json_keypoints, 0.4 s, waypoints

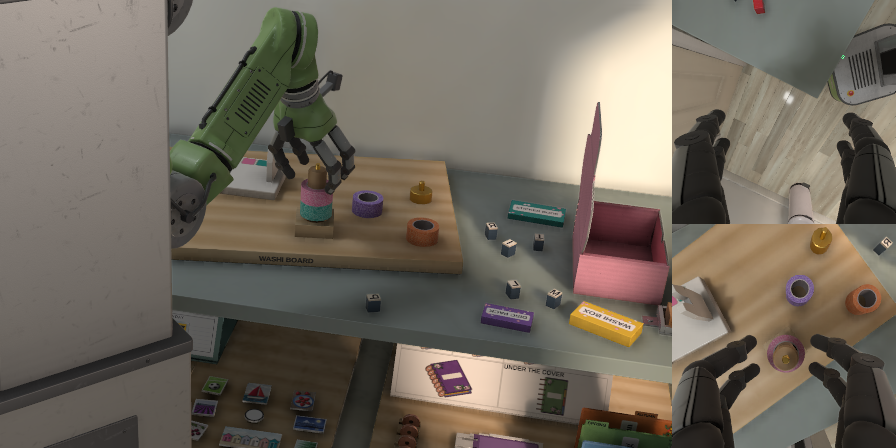R 207 -563 946, 11 -32 -94, -94 -33 0, 60, tips 19 -38 147, 18 38 147, -18 38 147, -18 -38 147. L 527 -25 986, 5 -12 -99, -93 35 -9, 126, tips 18 74 147, 18 -74 147, -18 -74 147, -18 74 147. Base. Camera -1071 347 1707, 70 -53 -48, -57 -82 6
{"right": {"points": [193.7, -525.1, 1059.2, 244.4, -550.1, 946.1, 169.2, -576.3, 946.2], "thumb": [18.9, -37.8, 147.0], "index": [18.4, 37.8, 146.9], "middle": [-18.4, 37.7, 146.9], "ring": [-18.4, -37.8, 146.6]}, "left": {"points": [521.0, -10.6, 1104.8, 459.2, 0.2, 979.1, 595.4, -51.0, 992.7], "thumb": [18.4, 74.0, 146.6], "index": [18.4, -74.1, 146.5], "middle": [-18.4, -74.1, 146.5], "ring": [-18.4, 74.1, 146.5]}, "base": [0.0, 0.0, 0.000]}

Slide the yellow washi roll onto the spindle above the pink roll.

{"right": {"points": [218.3, -514.9, 1110.5, 257.5, -522.5, 990.3, 204.9, -582.1, 1004.1], "thumb": [18.9, -38.3, 147.1], "index": [18.4, 38.5, 146.9], "middle": [-18.4, 38.4, 146.9], "ring": [-18.4, -38.6, 146.6]}, "left": {"points": [520.9, -10.5, 1104.9, 459.1, 0.3, 979.2, 595.3, -50.8, 992.7]}}
